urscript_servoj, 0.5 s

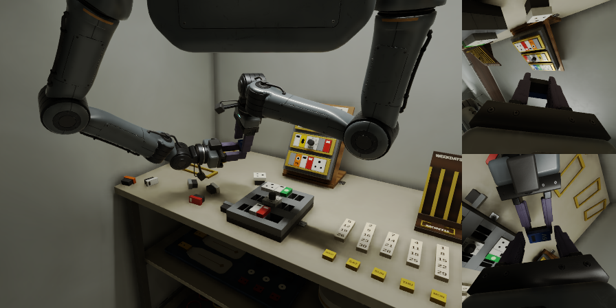R joints 9 5 -59 105 40 -86 85, 394 52 183, 35 15 -92, 83 40 38, 60. L joints 4 38 -50 86 -10 33 -2, 407 59 147, 45 -89 -5, 83 40 38, 35. Torso joints 595. Base. Camera -560 -12 500, 93 10 -35, 10 -99 -1
servoj([0.1656, 0.0883, -1.0269, 1.8322, 0.6928, -1.5077, 1.4759]) # right
rq_move(93) # right
servoj([0.0673, 0.6554, -0.8661, 1.5044, -0.1783, 0.5709, -0.0269]) # left
rq_move(161) # left
set_torso([0.595])
set_base([0.000, 0.000, 0.0000])

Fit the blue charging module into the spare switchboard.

servoj([0.1376, 0.0673, -0.9924, 1.8140, 0.6749, -1.4789, 1.4503]) # right
rq_move(202) # right
rq_move(188) # left
set_base([0.000, 0.000, 0.0003])
